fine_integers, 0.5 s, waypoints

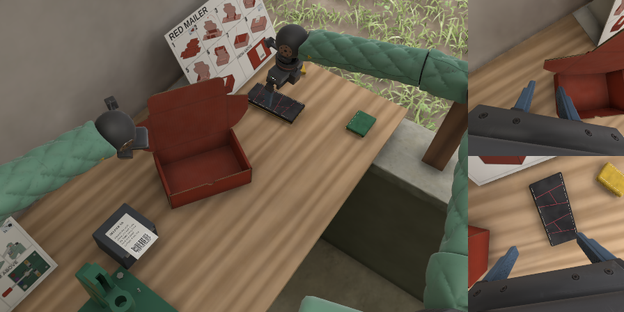R 887 -342 125, 10 3 -99, 42 -91 2, 110. L 811 133 195, 46 -13 -88, -30 -95 -1, 40. Base. Camera 41 175 1149, 54 -23 -81, -40 -92 0
88671,-34153,12452,-30572,-6803,-1665,10980,81135,13303,19503,29491,-4652,7484,4008,0,0,0

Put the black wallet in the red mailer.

93880,-35348,5769,-30208,-8599,29,11000,82088,15669,22537,25038,-14334,5379,4008,-12,-9,-20
